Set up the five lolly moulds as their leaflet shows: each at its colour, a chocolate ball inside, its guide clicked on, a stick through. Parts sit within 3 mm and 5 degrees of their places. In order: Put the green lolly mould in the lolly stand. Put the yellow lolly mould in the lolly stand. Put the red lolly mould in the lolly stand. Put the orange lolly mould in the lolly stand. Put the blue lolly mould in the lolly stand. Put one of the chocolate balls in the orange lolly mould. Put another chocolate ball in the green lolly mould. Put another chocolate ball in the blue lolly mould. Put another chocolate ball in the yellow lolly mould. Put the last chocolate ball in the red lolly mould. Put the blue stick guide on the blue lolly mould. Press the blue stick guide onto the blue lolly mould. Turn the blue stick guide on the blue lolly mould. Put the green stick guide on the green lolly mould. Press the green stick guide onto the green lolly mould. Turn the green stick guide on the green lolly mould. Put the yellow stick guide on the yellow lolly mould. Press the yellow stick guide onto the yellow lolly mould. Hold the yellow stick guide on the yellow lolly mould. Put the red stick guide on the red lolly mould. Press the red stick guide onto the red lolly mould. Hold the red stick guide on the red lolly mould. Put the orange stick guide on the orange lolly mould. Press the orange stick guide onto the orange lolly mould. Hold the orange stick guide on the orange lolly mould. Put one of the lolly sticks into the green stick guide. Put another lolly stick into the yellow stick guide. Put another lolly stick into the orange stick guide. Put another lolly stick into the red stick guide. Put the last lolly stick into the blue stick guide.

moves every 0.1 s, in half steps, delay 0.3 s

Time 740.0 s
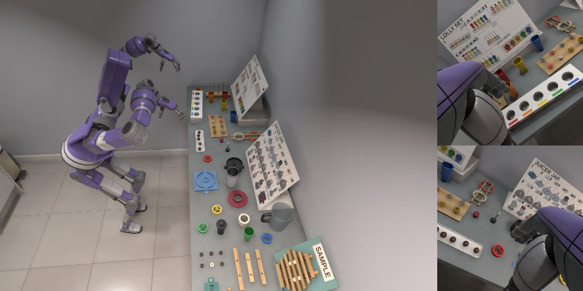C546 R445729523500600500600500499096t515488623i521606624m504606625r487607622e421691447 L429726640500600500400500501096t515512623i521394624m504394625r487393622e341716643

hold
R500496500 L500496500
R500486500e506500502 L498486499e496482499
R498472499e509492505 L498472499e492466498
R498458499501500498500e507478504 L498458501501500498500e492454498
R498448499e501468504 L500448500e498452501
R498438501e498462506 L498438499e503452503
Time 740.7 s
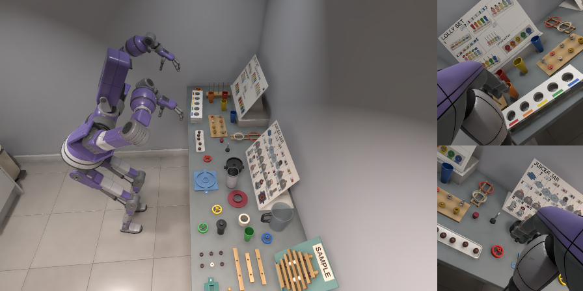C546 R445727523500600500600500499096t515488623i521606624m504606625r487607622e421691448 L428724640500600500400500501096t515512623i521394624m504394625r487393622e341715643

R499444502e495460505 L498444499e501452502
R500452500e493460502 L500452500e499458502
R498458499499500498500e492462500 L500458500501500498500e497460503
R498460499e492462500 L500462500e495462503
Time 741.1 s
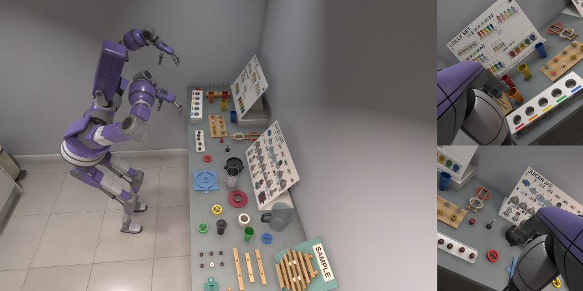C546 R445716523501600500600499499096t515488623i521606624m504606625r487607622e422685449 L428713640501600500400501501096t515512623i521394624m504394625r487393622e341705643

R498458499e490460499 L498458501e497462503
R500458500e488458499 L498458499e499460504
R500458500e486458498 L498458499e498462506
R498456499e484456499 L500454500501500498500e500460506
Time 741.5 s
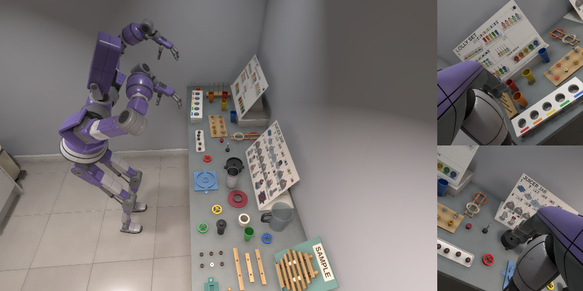C546 R445707523502600500600498500096t515488623i521606624m504606625r487607622e420677449 L428704640502600501400502501096t515512623i521394624m504394625r487393622e341697643

R498454499e480454498 L500454500e502462507
R500456500e478456498 L500458500e504464507
R502458501e475458499 L500458500e510470507
R502464501e475462501 L502462501499500502500e519480507
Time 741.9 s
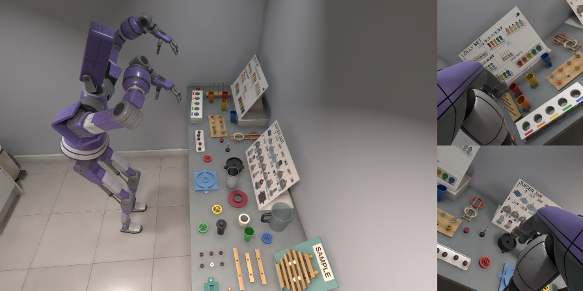C546 R444697523502600500600498500096t515488623i521606624m504606625r487607622e417668449 L428694640502600500400502501096t515512623i521394624m504394625r487393622e341689644

R504476499e475472501 L504474499e527494508
R506488502501500502500e477482502 L506488500499500502500e527506506
R506500502501500504500 L508498500501500502500e524512503
R504510499 Le518508501
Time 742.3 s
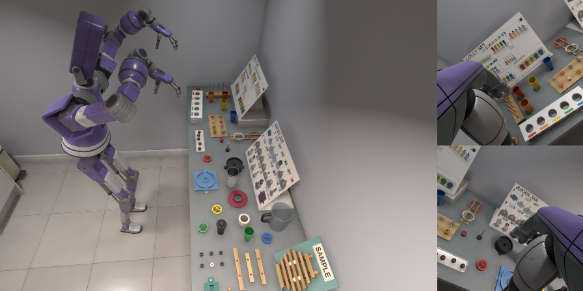C546 R444689523502600499600498499096t515488623i521606624m504606625r487607622e412659449 L428686640502600500400502501096t515512623i521394624m504394625r487393622e343683646

R502508499 L502506499499500502500
hold
hold
L498496501 E498502
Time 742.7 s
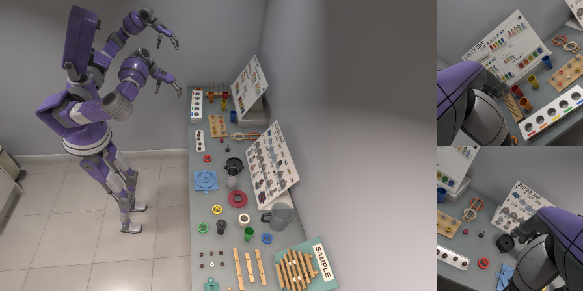C546 R446690523499600500600501499096t515488623i521606624m504606625r487607622e410658450 L429687640499600500400499501096t515512623i521394624m504394625r487393622e348684647

R500496500 E486518
E466545
E447571
E441579
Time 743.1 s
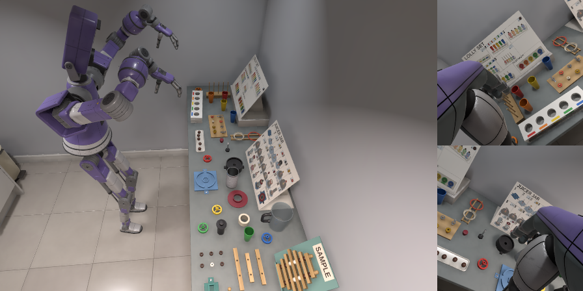C546 R445689523500600500600500499096t515488623i521606624m504606625r487607622e410657449 L429686640500600500400500501096t515512623i521394624m504394625r487393622e347684647

E452563
hold
hold
hold
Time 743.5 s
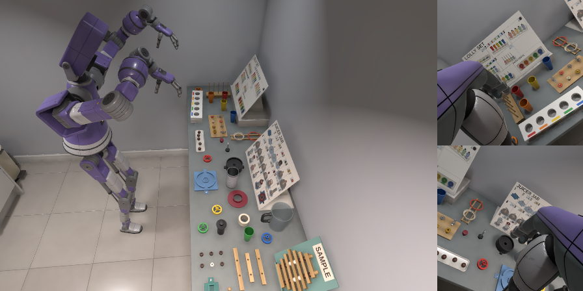C546 R446689523500600500600500499096t515488623i521606624m504606625r487607622e410657449 L429686640500600500400500501096t515512623i521394624m504394625r487393622e348684647

hold
hold
hold
hold
L500500498
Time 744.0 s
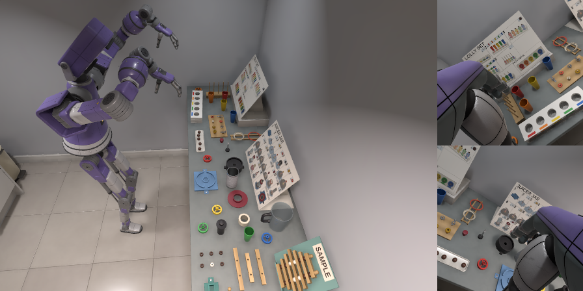C546 R446689523500600500600500499096t515488623i521606624m504606625r487607622e410657449 L429686640500600500400500501096t515512623i521394624m504394625r487393622e348684647

L504504494
L510510488
L516516478
L522524466
L528530456e520510500
L532532446e522508500
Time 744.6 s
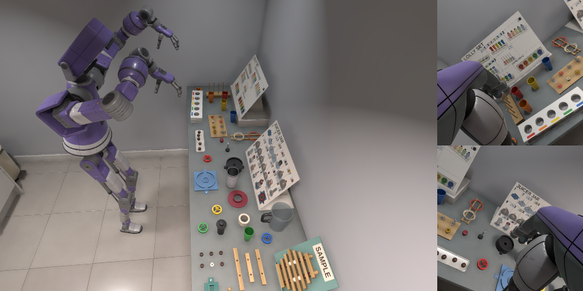C546 R445689523500600500600500499096t515488623i521606624m504606625r487607622e410657449 L430687638500600500400500501096t515512623i521394624m504394625r487393622e348684647

L534536434498502500500e526506498
L534538424498504500500e524502498
L530542418500506500500e528502496
L526540412500506498500e528500496
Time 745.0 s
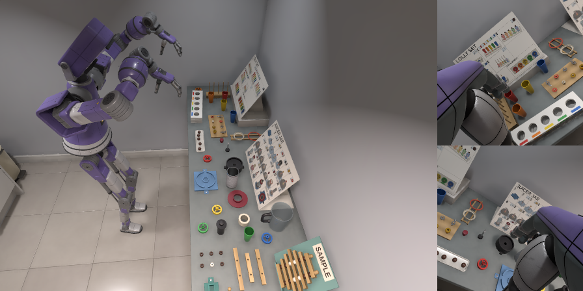C546 R446689523500600500600500499096t515488623i521606624m504606625r487607622e410657449 L436693628500600500400500501096t515512623i521394624m504394625r487393622e351686646

L521544406500508498500e530496494
L515540406500508498500e528492494
L506538408500508498500e528486492
L498540412500510500500e524486494
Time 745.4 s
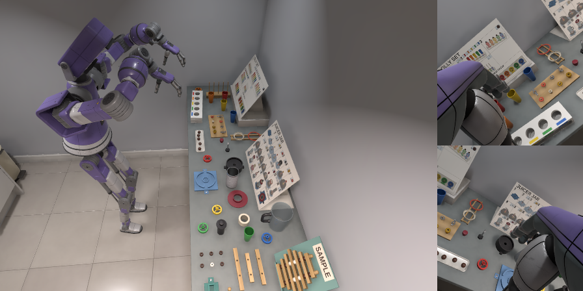C546 R446689523500600500600500499096t515488623i521606624m504606625r487607622e410657449 L442702611500600500400500505096t515512623i521394624m504394625r487393622e358687645

L492540420498510500500e522484492
L486538428498508500500e518482492
L484532438500508500500e514480494
L482528450500506502500e514484494
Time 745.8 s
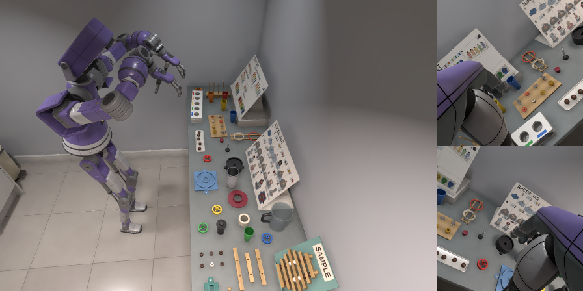C546 R446689523500600500600500499096t515488623i521606624m504606625r487607622e410657449 L442710593501600500401501511096t515512623i521394624m504394625r487393622e363684644

L484524460500506502500e510486496
L486520470e508490496
L488514480500504500500e502490498
L492508490e500498500
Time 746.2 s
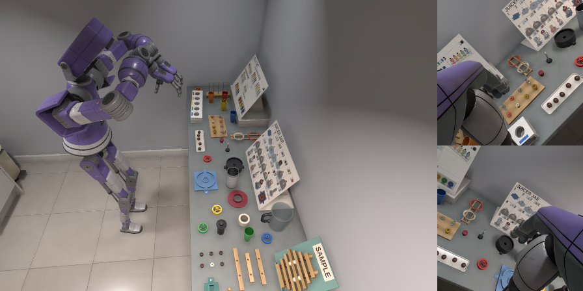C546 R445689523500600500600500499096t515488623i521606624m504606625r487607622e409657449 L439716580500600500401500516096t515512623i521394624m504394625r487393622e367681642

hold
hold
hold
hold
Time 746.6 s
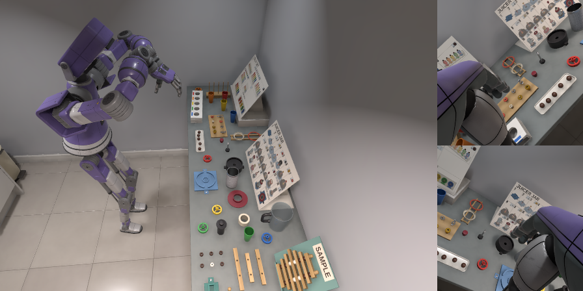C546 R445689523500600500600500499096t515488623i521606624m504606625r487607622e409657449 L437719577501600500402500518096t515512623i521394624m504394625r487393622e368679642

hold
Li501500500r500511501
Li502500500m501500500r500542494
Li502500500m502500500r502563467
Lr503549448
Lr502521457
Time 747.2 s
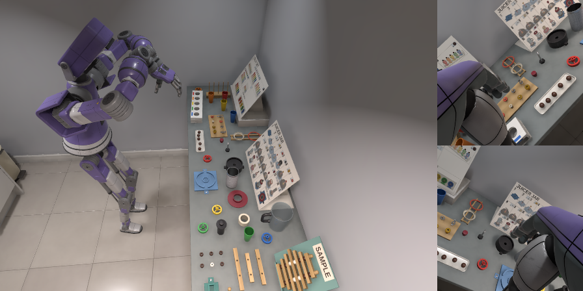C546 R445689523500600500600500499096t515488623i521606624m504606625r487607622e409657449 L437719577500600500402500518096t515512623i521394624m504394625r487396622e368679642

Lr501502478
hold
L500500498i500502501r500499497
R496504486 L502504488t500494501i500509501m500506500
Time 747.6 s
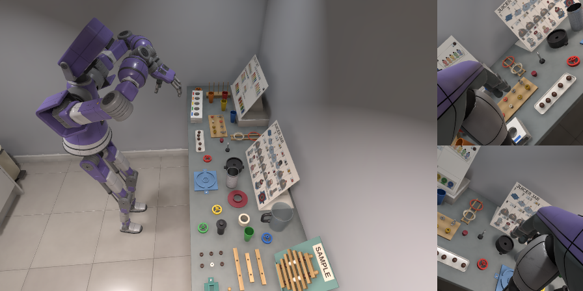C546 R446689523500600500600500499096t515488623i521606624m504606625r487607622e409657449 L437719577500600500402500518096t515512623i523394624m506394625r490461574e368679642

R488510464 L504512470t500489501i500514501m500512500
R480518434 L508522446500502500500t500488501i501512500m500512500
R475526410 L510530426t500488500i501510500m500512500
R473530396 L510538416500502500500t500488500i500504500m500511500
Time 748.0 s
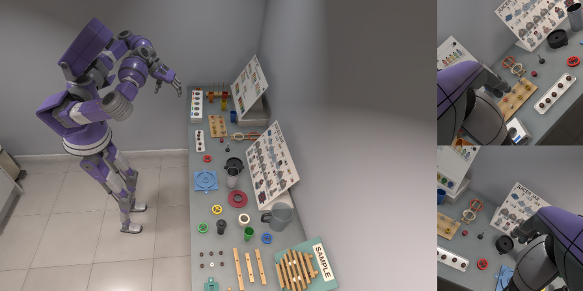C546 R445689522500600500600500500096t515488623i521606624m504606625r487607622e409657449 L437719576500600500402500518096t515511623i523398625m506395625r490460566e368679642

R471532392 L512542410500502500500t500494500i500504500m500505500e582486450
R471530390 L512542410t500499500i500499500e584488442
R471530390 L512540410498504500500t500492500i500504500m500503500r500500499e580494436
R473532388 L510538418t500498500i500502500m500503500r500501500
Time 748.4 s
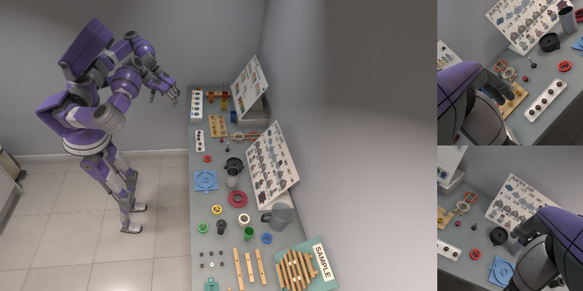C546 R440694506500600500600500499096t515488623i521606624m504606625r487607622e404662432 L439725563500600500402500519067t515494624i524413626m506412625r490459566e380677636

R475528390 L510528432t500492500i500504500m500504500r500500499
R473530392 L506518456t500502500i500501500m501500500r500500501
R471528392 L502508480
R469528390 Li500499500m500499500
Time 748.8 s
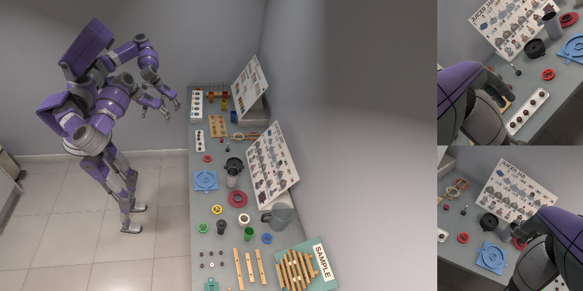C546 R434700483500600500600500499096t515488623i521606624m504606625r487607622e389671412 L441733545500600500402500521057t515488624i524416626m506416625r490460566e396676623

R467528392
R465530394 Lr500500499
R463530394
R459530394
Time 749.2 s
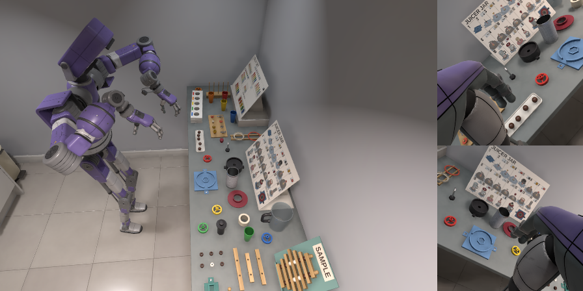C546 R428706460500600500600500500096t515488623i521606624m504606625r487607622e366681398 L442736539500600500402500521058t515489624i524417626m507416625r490460567e401677618

R457532394e380534503
R461532406
R468530426
R478524452 L502500500
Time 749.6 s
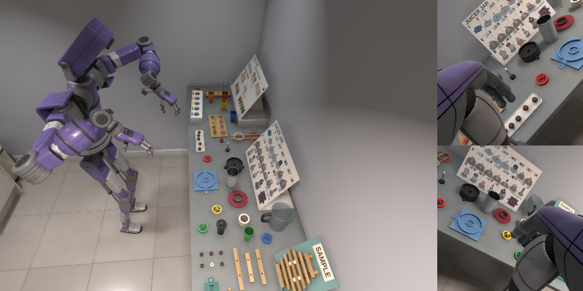C546 R420712439500600500600500500096t515488623i521606624m504606625r487607622e340688394 L442736539500600499402500521058t515490624i524416626m506416625r490460566e401677619

R490512478
hold
R502500500
hold
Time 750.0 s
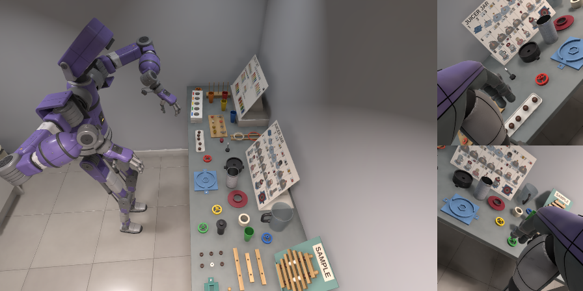C546 R413718423500600500600500500096t515488623i521606624m504606625r487607622e322693396 L442735539500600499402500521058t515490624i524416626m506416625r490460566e401677619

hold
hold
B502498500
B504495501
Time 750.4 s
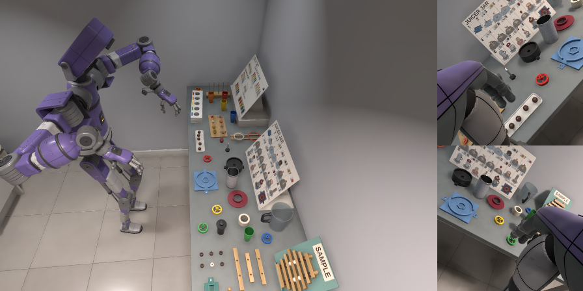C546 R413719422500600500600500499096t515488623i521606624m504606625r487607622e322693397 L442736539500600500402500521058t515490624i524416626m506416625r490460566e401677619

B507492501
B510488501
B513485501
B515482502
B518478503
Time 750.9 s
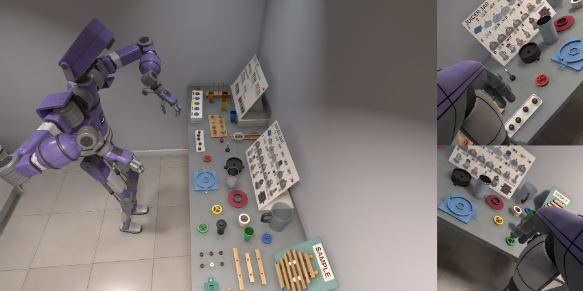C546 R414719421500600500600500500096t515488623i521606624m504606625r487607622e324693395 L443735538500600499402500521058t515490624i524416626m506416625r490460566e402677617

B520476503
B523473503
B525471503
B527469504
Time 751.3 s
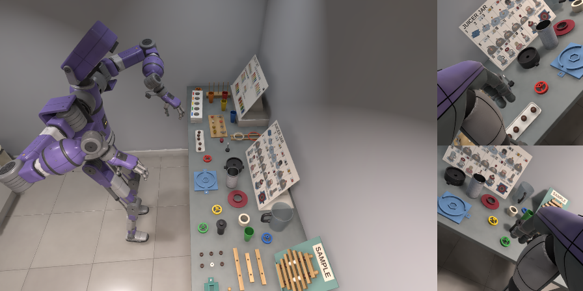C546 R421719414500600500600500500096t515488623i521606624m504606625r487607622e330693388 L449735531500600499402500521058t515490624i524416626m506416625r490460566e408677610

B529466504
B531463504
B531463504
B532462505
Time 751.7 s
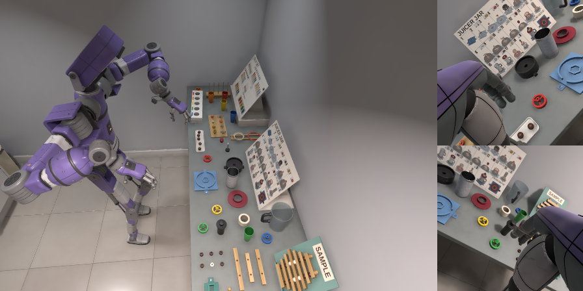C546 R432719403500600500600500501096t515488623i521606624m504606625r487607622e341693376 L459736520500600499402500520058t515490624i524416626m506416625r490460566e417677599

B533461505
B535459505
B535459505
B535459505
